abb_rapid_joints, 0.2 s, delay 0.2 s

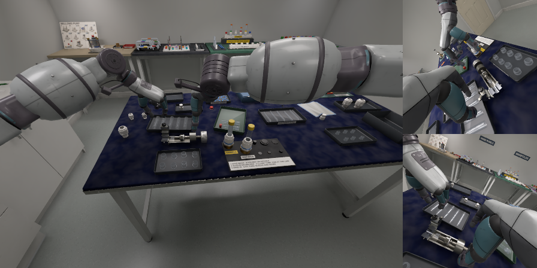R joints 135 35 -102 108 60 -63 86, 790 14 130, -1 19 -98, 100 2 0, 54, tips 21 2 154, 21 98 155, 9 54 93. L joints 110 44 -67 84 101 -70 -59, 851 181 113, 21 1 -98, -2 100 1, 17, tips 21 -32 153, 23 -84 155, 8 -54 92. Torso joints 297. Base. Head -1 40. Camera 258 -2 496, 76 -2 -65, -2 -100 0
T_ROB_R: MoveAbsJ [135.0,34.8,-101.9,107.7,60.3,-62.8,85.6], vmax, fine, tool0;
T_ROB_R: g_MoveTo 53.5;
T_ROB_R: Set_thumb [21.2,2.1,153.8];
T_ROB_R: Set_index [21.4,97.8,154.9];
T_ROB_R: Set_middle [8.6,54.3,93.2];
T_ROB_L: MoveAbsJ [110.0,44.4,-67.0,83.9,101.1,-70.1,-58.7], vmax, fine, tool0;
T_ROB_L: g_MoveTo 16.9;
T_ROB_L: Set_thumb [20.7,-31.9,153.4];
T_ROB_L: Set_index [22.5,-84.3,155.2];
T_ROB_L: Set_middle [8.3,-54.0,92.5];
Set_torso [297.3];
Set_base [0.0,0.0,0.0];
Set_head [-1.3,40.3];

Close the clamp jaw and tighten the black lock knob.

T_ROB_R: MoveAbsJ [132.1,34.3,-102.8,107.6,56.7,-60.6,87.6], vmax, fine, tool0;
T_ROB_R: g_MoveTo 38.4;
T_ROB_R: Set_thumb [21.2,18.1,153.7];
T_ROB_R: Set_index [21.4,97.5,154.9];
T_ROB_R: Set_middle [8.6,55.0,92.7];
T_ROB_L: MoveAbsJ [109.9,44.4,-67.1,83.9,101.1,-70.1,-58.7], vmax, fine, tool0;
T_ROB_L: g_MoveTo 17.3;
T_ROB_L: Set_thumb [20.9,-31.5,153.5];
T_ROB_L: Set_index [22.2,-84.5,155.2];
T_ROB_L: Set_middle [8.3,-54.0,92.6];
Set_base [-0.1,-0.1,0.0];
Set_head [-1.5,40.4];
